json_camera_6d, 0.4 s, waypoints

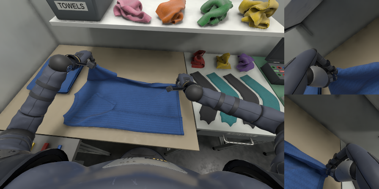R 222 -62 680, 3 24 97, 9 -97 24, 0, tips 14 40 125, 21 52 126, 5 51 126, -13 47 122, -28 49 110. L -281 -171 634, 3 24 97, -10 97 -23, 0, tips 14 -39 125, 22 -50 126, 4 -50 127, -12 -47 122, -28 -49 110. Base. Head 3 57. Camera 600, 0 -54 -84
{"right": {"position": [0.222, -0.062, 0.680], "rotation": [-0.996, -0.080, 0.049, 0.089, -0.968, 0.235], "gripper": 0.000, "thumb": [0.014, 0.040, 0.125], "index": [0.021, 0.052, 0.126], "middle": [0.005, 0.051, 0.126], "ring": [-0.013, 0.047, 0.122], "little": [-0.028, 0.049, 0.110]}, "left": {"position": [-0.281, -0.171, 0.634], "rotation": [0.995, 0.087, -0.054, -0.097, 0.968, -0.232], "gripper": 0.000, "thumb": [0.014, -0.039, 0.125], "index": [0.022, -0.050, 0.126], "middle": [0.004, -0.050, 0.127], "ring": [-0.012, -0.047, 0.122], "little": [-0.028, -0.049, 0.110]}, "base": [0.000, 0.000, 0.000], "head": [0.053, 1.001]}

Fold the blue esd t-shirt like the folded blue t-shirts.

{"right": {"position": [0.222, -0.059, 0.677], "rotation": [-0.996, -0.081, 0.047, 0.089, -0.974, 0.210], "gripper": 0.000, "thumb": [0.020, 0.077, 0.105], "index": [0.019, 0.031, 0.116], "middle": [0.005, 0.039, 0.120], "ring": [-0.013, 0.046, 0.122], "little": [-0.028, 0.050, 0.109]}, "left": {"position": [-0.282, -0.159, 0.625], "rotation": [0.995, 0.088, -0.052, -0.097, 0.974, -0.207], "gripper": 0.000, "thumb": [0.019, -0.078, 0.105], "index": [0.019, -0.028, 0.115], "middle": [0.005, -0.037, 0.119], "ring": [-0.012, -0.046, 0.122], "little": [-0.028, -0.049, 0.110]}, "base": [0.000, 0.000, 0.000], "head": [0.054, 1.001]}
